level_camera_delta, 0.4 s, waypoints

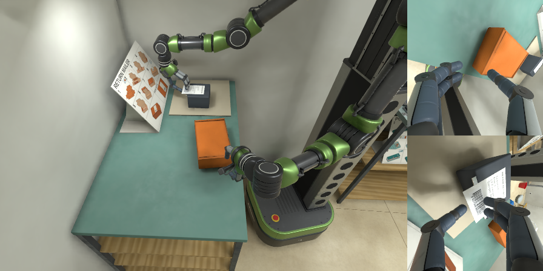R -118 694 1002, 59 79 -19, 75 -62 -24, 30, tips 0 -24 145, 12 23 147, -12 23 147. L 86 669 488, -19 86 48, -38 -52 77, 44, tips 0 31 146, 12 -30 146, -12 -30 147. Base. Camera 1646, -1 73 69, 100 2 0

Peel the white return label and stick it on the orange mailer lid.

R517489498500501500501t500500501i500500500m500500500 L500500500500500500501t500500500i500499500m500500500 B500500500
